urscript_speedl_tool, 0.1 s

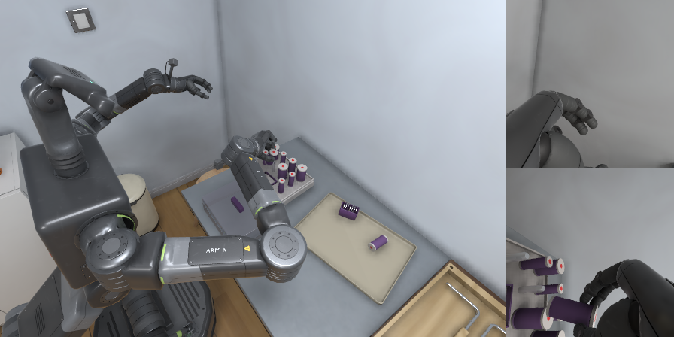R 65 640 700, 64 75 19, -5 -21 98, 23, tips 15 28 124, 23 65 125, 6 66 125, -10 43 56, -22 42 51. L -191 603 1042, 82 58 -5, -7 0 -100, 45, tips 15 -17 124, 24 -77 125, 6 -77 125, -10 -40 66, -21 -39 59. Base. Camera 823, 0 71 70, 100 0 0

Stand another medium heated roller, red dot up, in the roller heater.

speedl(in_tool([0.137, 0.176, -0.045, -0.02, -0.58, -0.60]), a=5) # right
rq_move(232) # right
set_thumb([0.000, 0.000, 0.000]) # right
set_index([0.000, 0.000, 0.000]) # right
set_middle([0.000, 0.000, 0.000]) # right
set_ring([0.000, 0.000, 0.000]) # right
set_little([0.000, 0.000, 0.000]) # right
speedl(in_tool([-0.004, -0.005, 0.001, 0.00, 0.00, 0.00]), a=5) # left
rq_move(136) # left
set_thumb([0.000, 0.000, 0.000]) # left
set_index([0.000, 0.000, 0.000]) # left
set_middle([0.000, 0.000, 0.000]) # left
set_ring([0.000, 0.000, 0.000]) # left
set_little([0.000, 0.000, 0.000]) # left
set_base([0.000, 0.000, 0.00])
